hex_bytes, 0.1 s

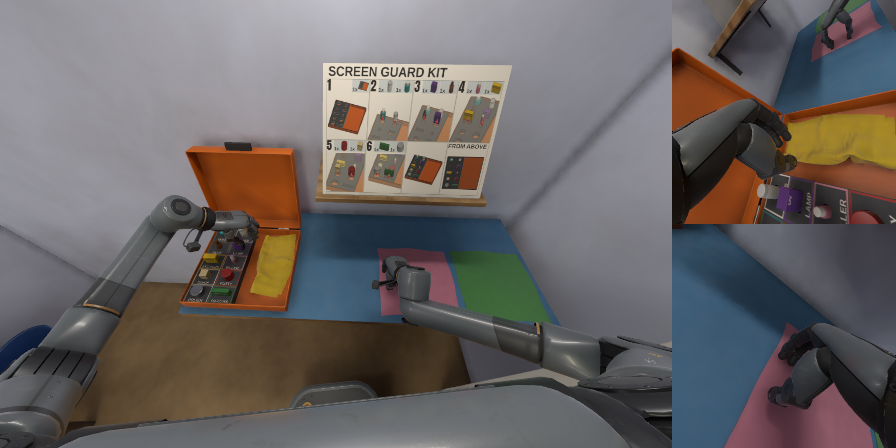R 177 703 350, -3 100 1, 7 0 100, 46, tips 17 15 123, 26 77 125, 6 78 124, -15 79 121. L -287 584 427, 4 100 9, -85 8 -53, 22, tips 17 -27 124, 25 -66 124, 6 -66 125, -14 -66 121. Base. Head -5 50. Camera 719, 0 77 64, 100 0 0

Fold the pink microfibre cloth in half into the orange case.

8008008008008008009657FF8467FE7F47B97FE8007B68088107B6800800800800800800800C4B800800800800800800800800800800800800800800800800800
